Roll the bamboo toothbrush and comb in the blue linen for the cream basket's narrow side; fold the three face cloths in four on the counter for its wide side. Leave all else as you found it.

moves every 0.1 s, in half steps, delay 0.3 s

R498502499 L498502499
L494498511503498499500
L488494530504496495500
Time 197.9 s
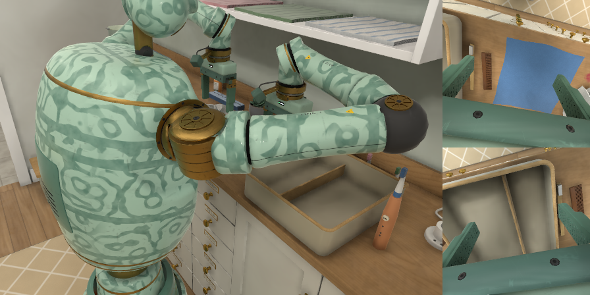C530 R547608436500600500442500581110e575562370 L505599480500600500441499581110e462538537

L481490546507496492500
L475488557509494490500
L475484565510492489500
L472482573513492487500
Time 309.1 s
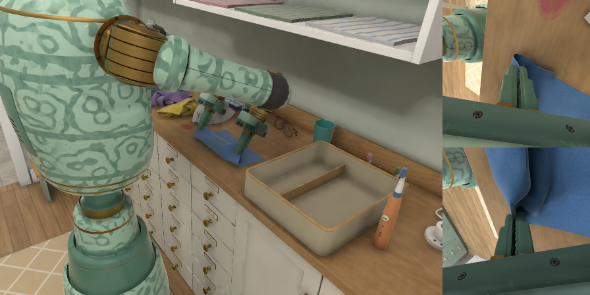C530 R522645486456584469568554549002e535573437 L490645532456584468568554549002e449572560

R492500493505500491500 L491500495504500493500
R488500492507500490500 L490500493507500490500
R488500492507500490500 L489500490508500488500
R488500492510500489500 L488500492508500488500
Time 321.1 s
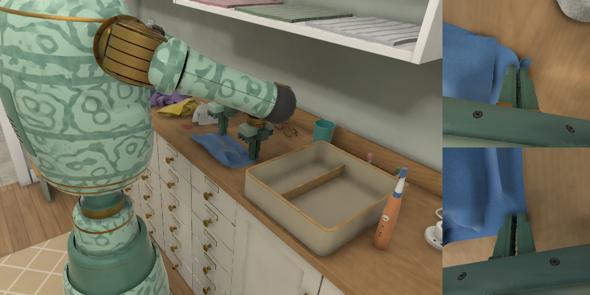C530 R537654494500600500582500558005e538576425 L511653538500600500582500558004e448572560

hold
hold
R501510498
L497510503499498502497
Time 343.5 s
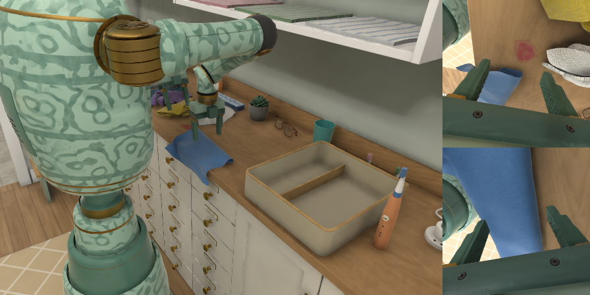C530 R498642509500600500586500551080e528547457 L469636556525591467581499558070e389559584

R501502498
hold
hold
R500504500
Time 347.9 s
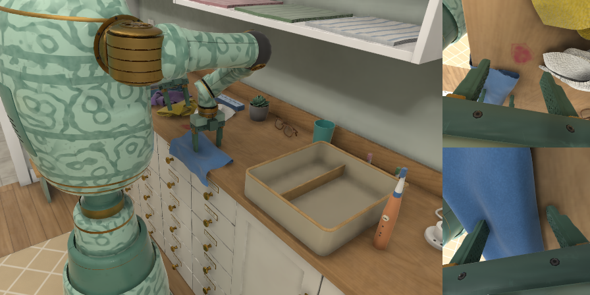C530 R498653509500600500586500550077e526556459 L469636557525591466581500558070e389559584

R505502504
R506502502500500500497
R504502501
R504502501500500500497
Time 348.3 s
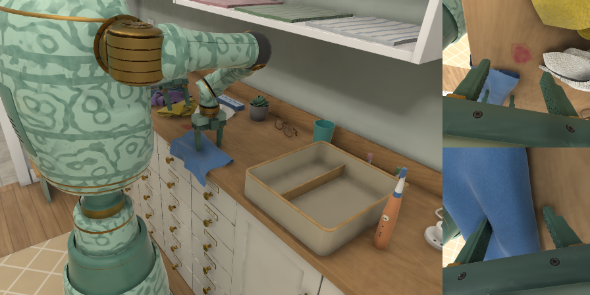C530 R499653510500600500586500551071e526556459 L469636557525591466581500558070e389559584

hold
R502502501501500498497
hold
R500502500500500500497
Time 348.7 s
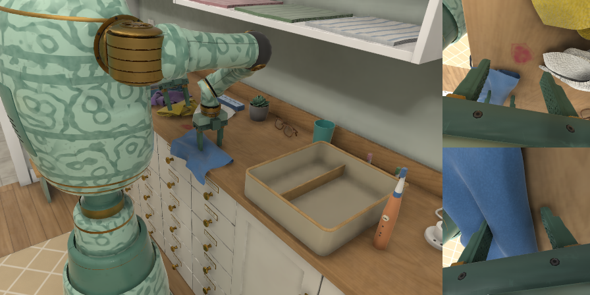C530 R500653510500600500586500551065e526556459 L469636557525591466581500558070e389559584

R500502500
R500502500500500500497
hold
R500502500500500500497
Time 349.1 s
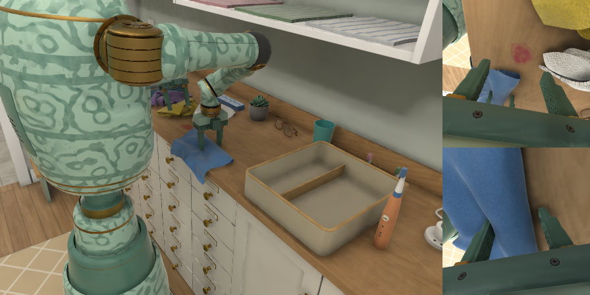C530 R500653510500600500586500551060e526556459 L469636557525591466581500558070e389559584

hold
R500502500500502500497
hold
R500502500500500500497
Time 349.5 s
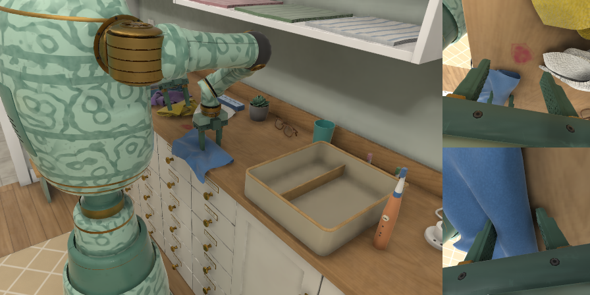C530 R500653511500600500586500551054e526556459 L469636557525591466581500558070e389559584

hold
R500502500500500500497
hold
R498502499500500500497
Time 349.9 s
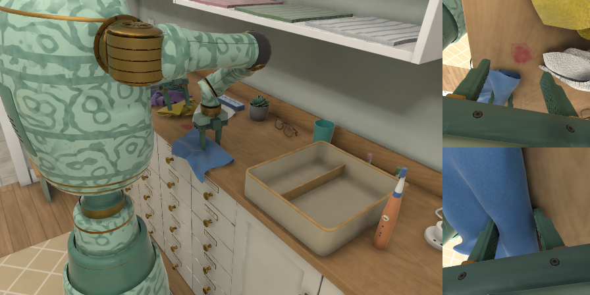C530 R500653511500600500587500550048e526556459 L469636557525591466581500558070e389559584

hold
R501502498500500500497
hold
R500502500500500500497
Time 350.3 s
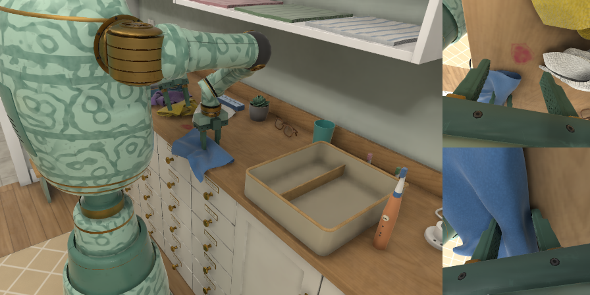C530 R500653511500600500587500550042e526556459 L469636557525591466581500558070e389559584

hold
R498502499500500500497
hold
R500502500500500500497
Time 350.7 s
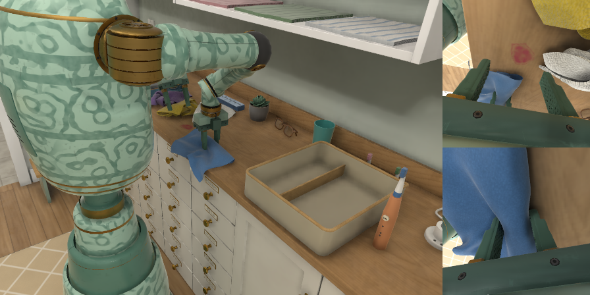C530 R500653511500600500587500550036e526556459 L469636557525591466581500558070e389559584

hold
R500502500500500500497
hold
hold
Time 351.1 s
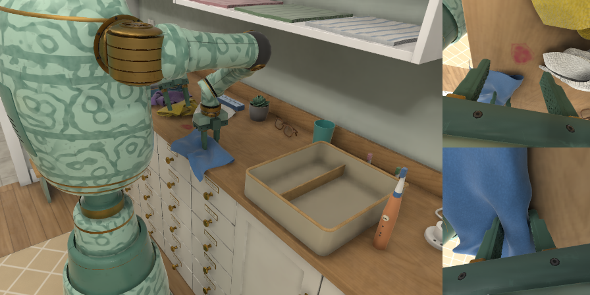C530 R500653511500600500587500550034e526556459 L469636557525591466581500558070e389559584

hold
hold
hold
hold
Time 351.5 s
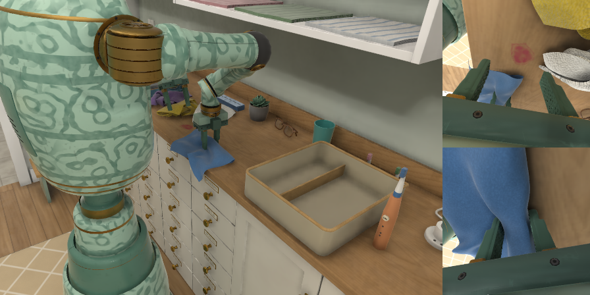C530 R500653511500600500587500550034e526556459 L469636557525591466581500558070e389559584

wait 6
R502500501
R504496501
R504494501
R504494501
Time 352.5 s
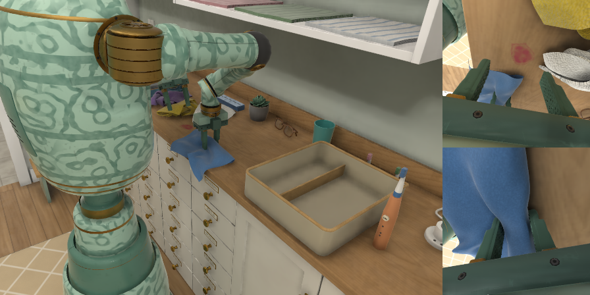C530 R500653511500600500587500550034e526556459 L469636557525591466581500558070e389559584

R506492502
R507490504
R507490504
R509490505
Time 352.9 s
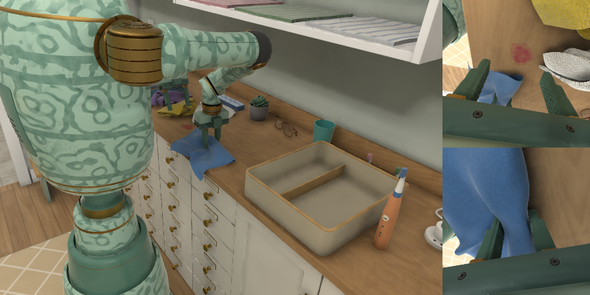C530 R501652511500600500587500550034e527554459 L469636557525591466581500558070e389559584

R511490506
R511490506
R509492505
R509492505
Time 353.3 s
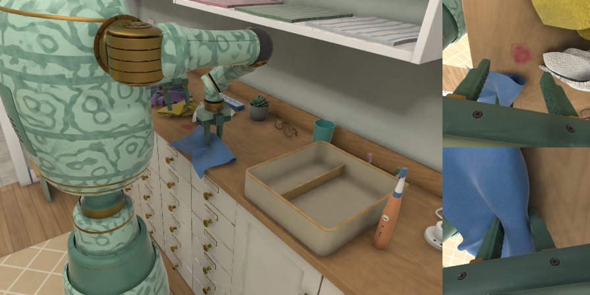C530 R503649512500600500587500550035e527553458 L469636557525591466581500558070e389559584

R509494505
R507496504
R506496502
R506496502500500500497
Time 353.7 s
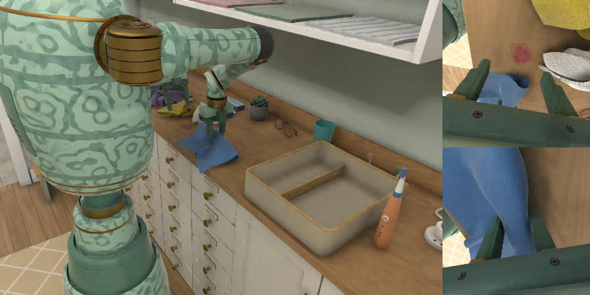C530 R505647513500600500587500550035e527552458 L469636557525591466581500558070e389559584

hold
R502502501500500500497
hold
R498502499500500500497
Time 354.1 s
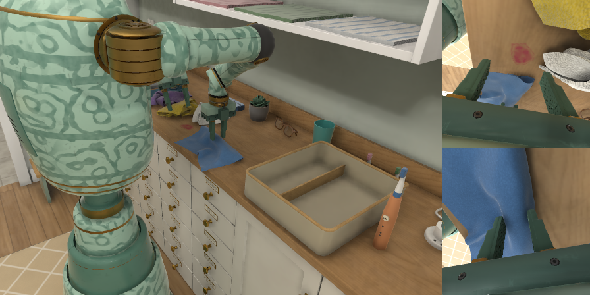C530 R507646514500600500587500550028e527551458 L469636557525591466581500558070e389559584

R498502499
R500502500500500500497
R503498499500498500500 L501502498
R504490495501492498497 L506500494502500501500
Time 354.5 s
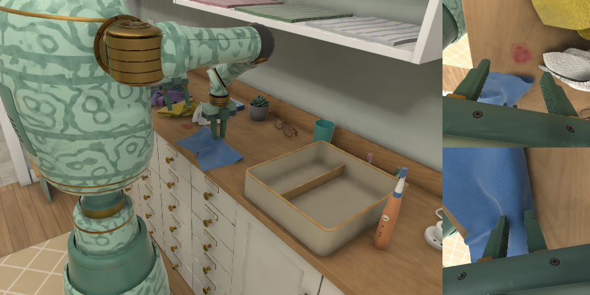C530 R507646514500600500587500550022e527551458 L469636557525591466581500558070e389559584

R504482493503486499500 L510498489505502504503
R507478492503482499500 L511498487505502504500
R507478492501482498507 L513498487506502502500
R507476492501482496500 L513500485506502502500
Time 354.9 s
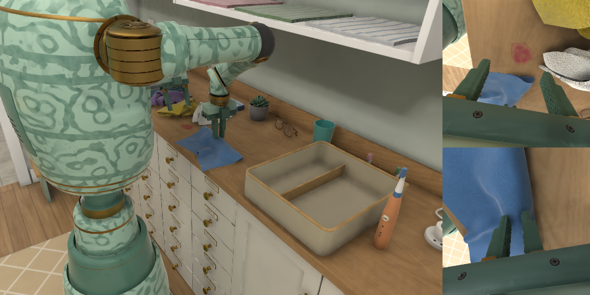C530 R507644514500600500584500554016e528549457 L469636556524591467581500558070e391559584

R507480490503480497508 L514500483507502504500
R510486489503478497500 L516498482507502504500
R512490489503476497500 L518498483507502504503
R512492489505476497500 L516500482507502504500
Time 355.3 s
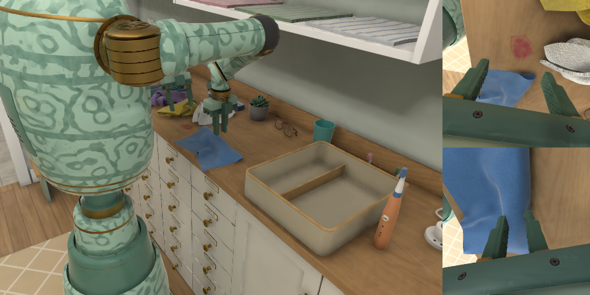C530 R509638512502600502576497565031e530544454 L472635553521593471582499557073e396559584

R512494489509474497505 L519500479507502504500
R514494488512472495500 L520500477509502505500
R517492487512470495503 L523500476509502505504
R517494487510470495500 L523500476510502507500
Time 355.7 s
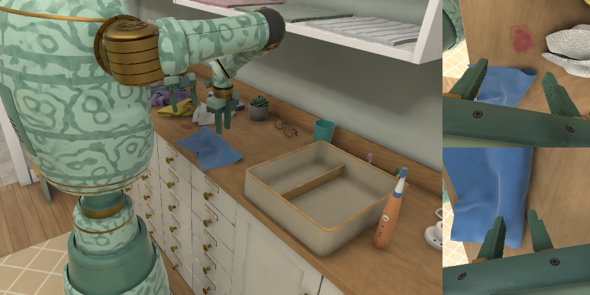C530 R512636510504600506563493577036e533541450 L476635550518595475583499556076e403559584

R517496487512468495504 L523502474510502507500
R517496487513466494500 L524502472509502505500
R518496485513466494503 L524504470507502504500
R518496485513466494500 L527506469508502507500
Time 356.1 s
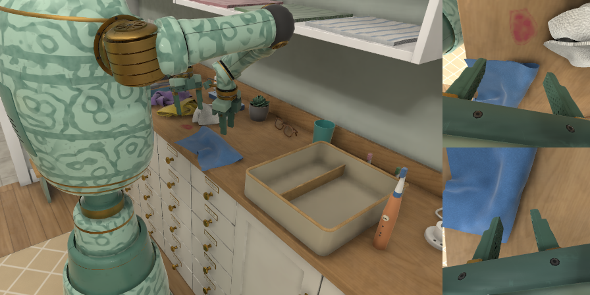C530 R515634507505599515546485587039e536539445 L480634545513597481584499554080e411559583

R519498485514466496503 L527506469508502507503
R519498485514466496500e519506447 L527506469506502506500
R518500485514466496503e517510447 L527508469507502504500
R514500488520470498500e517512440 L524510470507502504500
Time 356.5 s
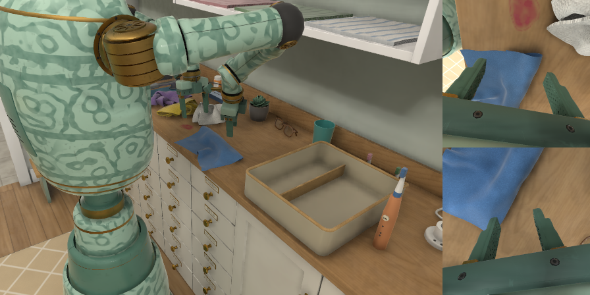C530 R518633504504597525521474594046e539537437 L486635539509599487585500553080e422558580

R512500489522476503503e517518436 L521510473507502504500
R512504489523478505500e513524433 L521512475506502506500e543492476
R509504490523480505503e509528434 L520510477506500506500
R507504490522480505500e505530439 L515510480507500504500
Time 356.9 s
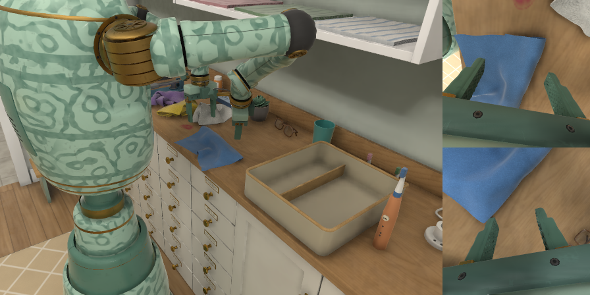C530 R523633501497592540495460592055e544541422 L492636532504600493586500552083e436559574

R507506490522480505500e503528446 L511514480505502504500
R509506492520482504500 L511512485504502501500
R509504492517484506504 L511514487502500501500
R506504494515486505500 L508516488
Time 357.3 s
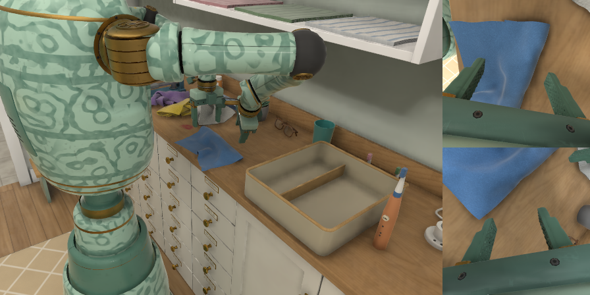C530 R525633499487585552484447583058e545547412 L496638528500600497586502551083e443558570

R504506493516486503500 L506518489
R504506493516486503500 L505520491
R504504493514488502503 L505520491
R504504493514488502500 L505520491
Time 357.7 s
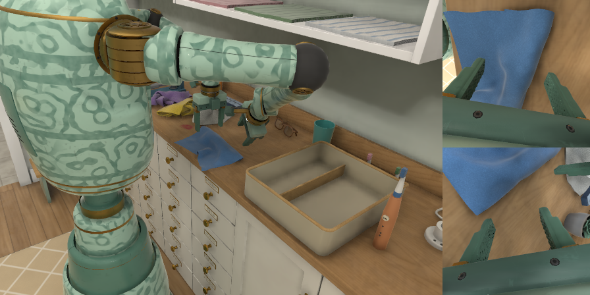C530 R527633497477576561476435572062e545554403 L498641524498600499586502551083e447561566

R504504493512490502500 L502518494
L501512498
R500502500502498501500 L500504500
hold
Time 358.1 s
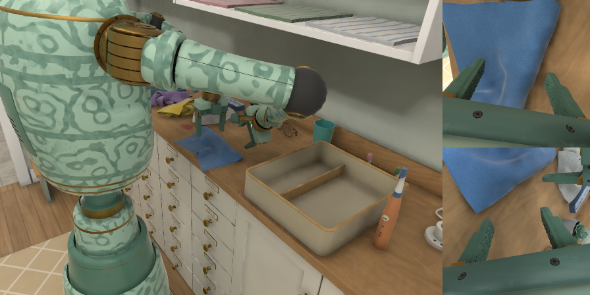C530 R528634496470568566472427562065e543563396 L500645523498600499586502551083e448564564

hold
L500504500
L500508500
L502512501
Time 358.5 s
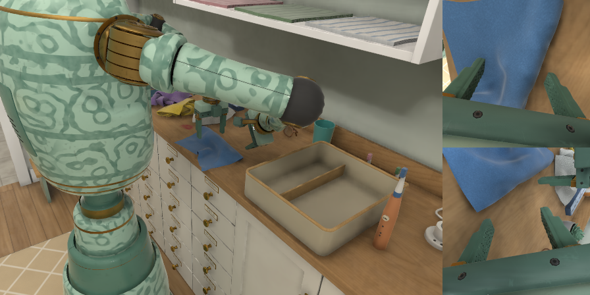C530 R528634496468567567471426561065e542563396 L500646523499600499586502551083e448564564

L502512501
L502512501
L500512500
L500514500
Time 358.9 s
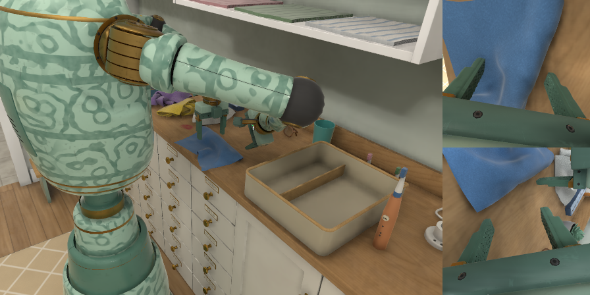C530 R528634496468567567471426561065e542563396 L500648523499600499586502551083e448565563

L500514500
L500514500
L500512500
L500512500
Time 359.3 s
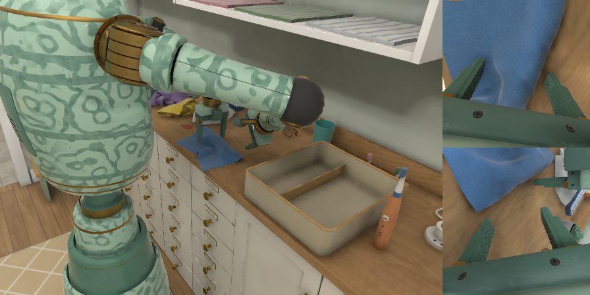C530 R528634496468567567471426561065e542563396 L500650523499600499586502551083e449567562

L500514500
L500512500
L500508500
L500502500500500500503
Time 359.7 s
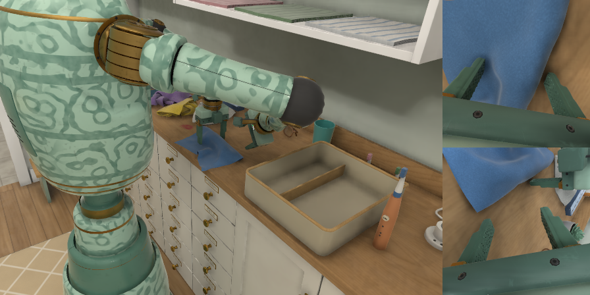C530 R528634496468567567471426561065e542563396 L500652523499600499586502551083e449568562

L500502500500500500503
hold
hold
hold
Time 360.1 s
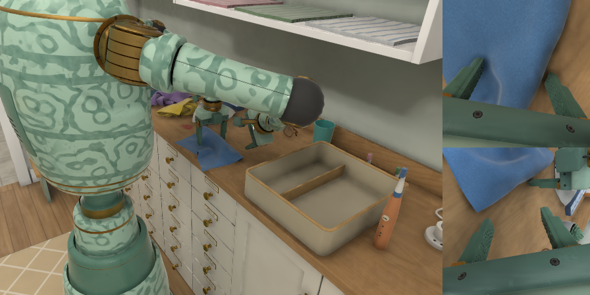C530 R528634496468567567471426561065e542563396 L500653523499600499586502551086e449568562

hold
L500502500500500500496
L501502503
L505502504500500500496
L505502504
L504502501500500500496
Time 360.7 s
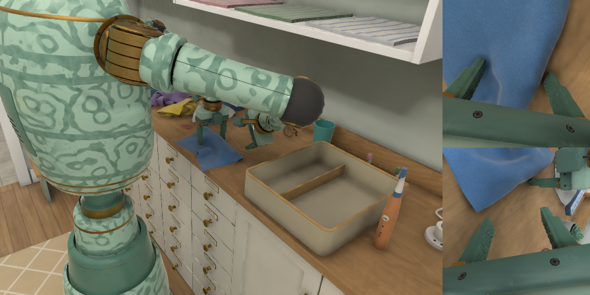C530 R528634496468567567471426561065e542563396 L501653523499600499586502551082e449568562

L504502501
L504502501500500500496
L503502503
L503502503500500500496
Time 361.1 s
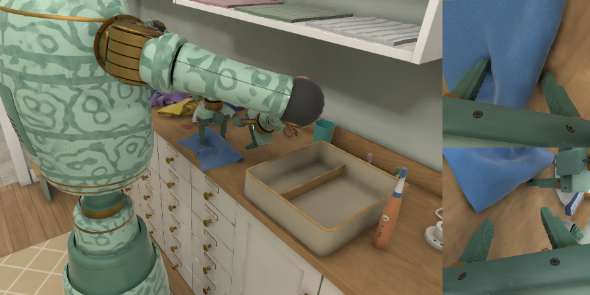C530 R528634496468567567471426561065e542563396 L502653524499600499586502551074e449569561

hold
L500502500500500500496
hold
L500502500500500500496
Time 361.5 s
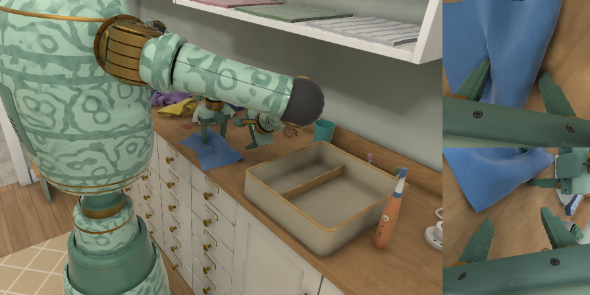C530 R528634496468567567471426561065e542563396 L502653524498600499586502551066e449569561

hold
L501502498500500500496
hold
L500502500500500500496
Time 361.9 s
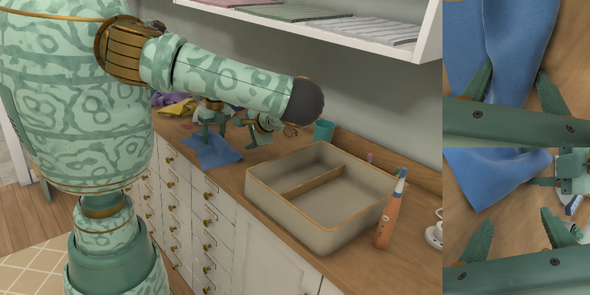C530 R528634496468567567471426561065e542563396 L502653524498600499586502551058e449569561

hold
L500502500501500498496
hold
L498504499500500500496
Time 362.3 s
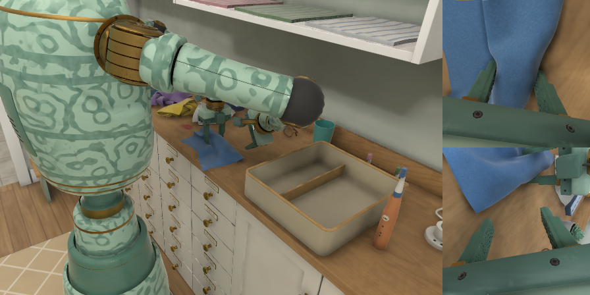C530 R528634496468567567471426561065e542563396 L503653524498600499586502551050e449569561

hold
L500504500500500500496
hold
L500502500500500500496
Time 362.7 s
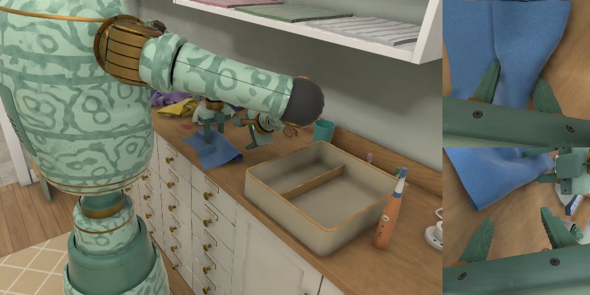C530 R528634496468567567471426561065e542563396 L503653524499600499586502551042e449569561

hold
L500504500500500500496
hold
L500502500500500500496
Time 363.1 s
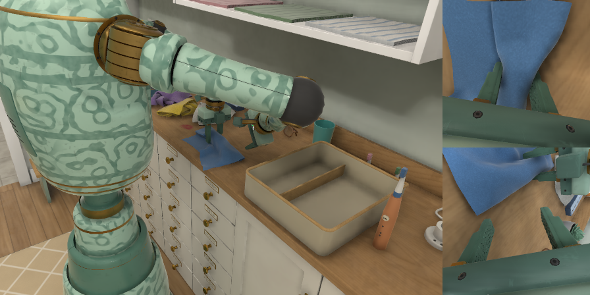C530 R528634496468567567471426561065e542563396 L503653524498600499586502551035e449569561

hold
hold
hold
hold
hold
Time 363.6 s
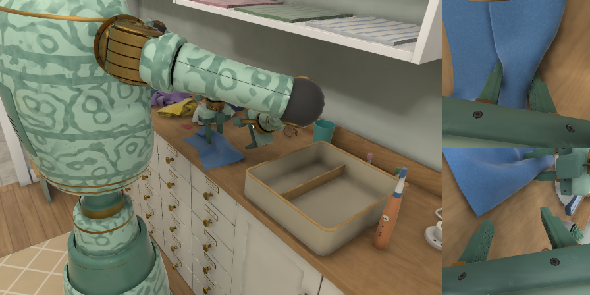C530 R528634496468567567471426561065e542563396 L503653524498600499586502551033e449569561

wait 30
L500502500500494500500
L500502500500488500500
L501502498500486500500
L501502498500486500500
L501502498500484500500
L501502498500482500500
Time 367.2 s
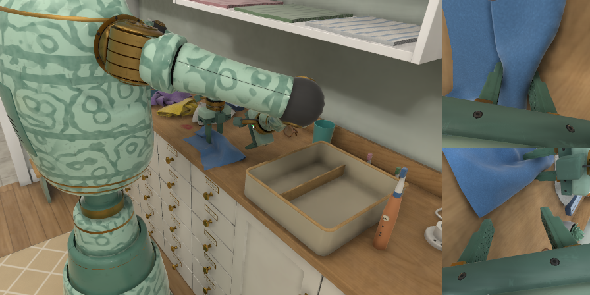C530 R528634496468567567471426561065e542563396 L503653524498600499582502557033e450569561

L501500498500482500500
L501500498500480500500
L501502496500478500500
L501502496500478500500
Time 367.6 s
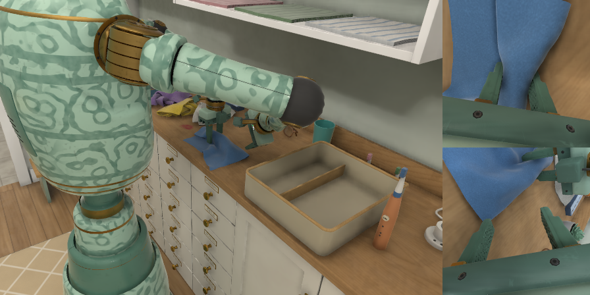C530 R528634496468567567471426561065e542563396 L503653524498600499575502566033e450568561

L501500496500476500500
L501500496500474500500
L501502496500472500500
L501502496500470500500
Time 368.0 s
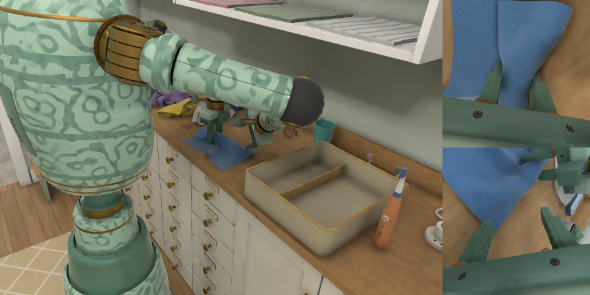C530 R528634496468567567471426561065e542563396 L503653523498600499562502579033e450568560

L501502496500470500500
L501502496500470500500
L501502496500468500500
L501502496500468500500
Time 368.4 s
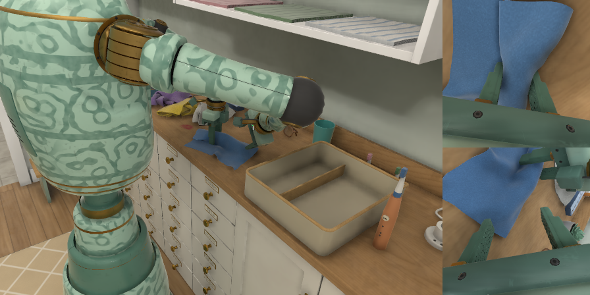C530 R528634496468567567471426561065e542563396 L504653522499600498543502590033e451567560

L501502496500468500500
L501502496500470500500
L501502496500470500500
L501502496500470500500
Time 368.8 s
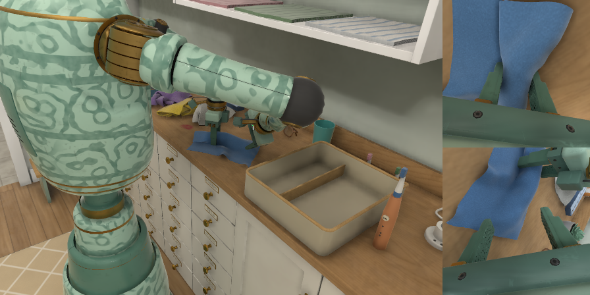C530 R528634496468567567471426561065e542563396 L504653522499600498520502598033e452567559

L501502496498472499500
L501502496498474499500
L501502496500474500500
L501500496500476500500
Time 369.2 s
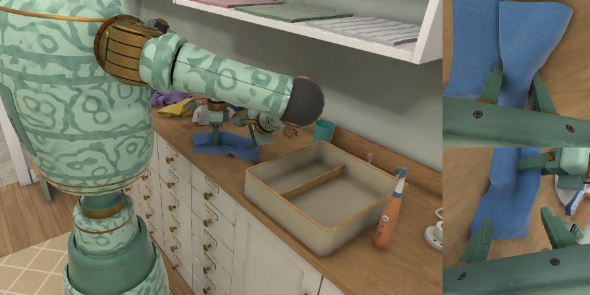C530 R528634496468567567471426561065e542563396 L504653521499600498497502600033e452567559

L501500496498478499500
L501502496498480499500
L501502498501482498500
L501502498501482498500e504486501
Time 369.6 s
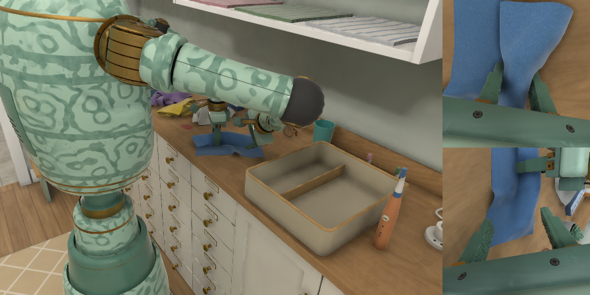C530 R528634496468567567471426561065e542563396 L505653520500600497479503598033e452566559

L501502498500484500500
L501502496500486500500
L501502498498486499500
L501502498498486499500
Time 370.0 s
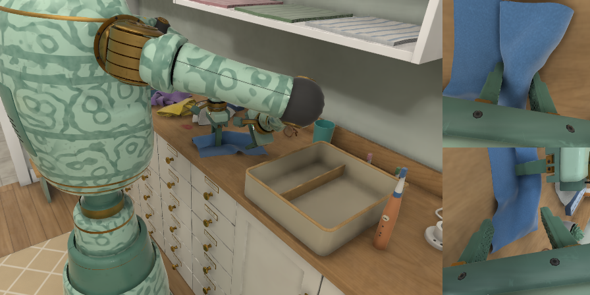C530 R528634496468567567471426561065e542563396 L505653520501600497466503594033e453565558

hold
hold
hold
hold
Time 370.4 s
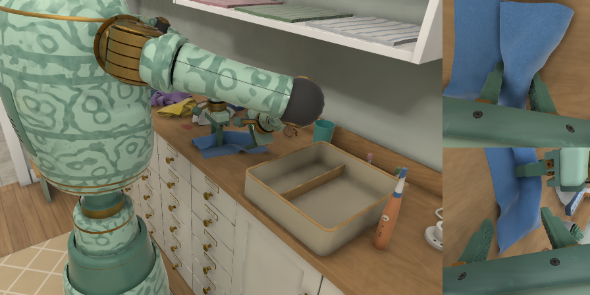C530 R528634496468567567471426561065e542563396 L505653519501600497458504591033e453565558

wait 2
L499500502496498499500
L499498504491498495500
L497498503483500493500
L497498501480500491500
L500496500476500488500
